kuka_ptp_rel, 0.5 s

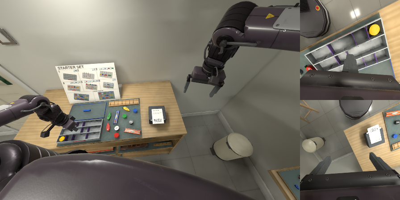R joints 128 26 -119 97 -75 32 156, 496 -127 1187, 0 0 -100, 0 100 0, 110. L joints 89 106 -118 103 -61 -6 75, 256 538 919, 0 0 -100, 18 98 0, 0. Torso joints 850. Base. Camera 127 21 1553, 59 14 -80, 23 -97 0

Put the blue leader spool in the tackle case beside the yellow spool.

R: PTP_REL {A1 -0.06, A2 0.06, A3 0.06, A4 0.25, A5 0.08, A6 -0.17, A7 0.23}
L: PTP_REL {A1 0.06, A2 -21.62, A3 -0.30, A4 3.78, A5 -0.58, A6 -2.60, A7 24.98}
L: GRIP(37.6)
SET_torso({t1 1.2})
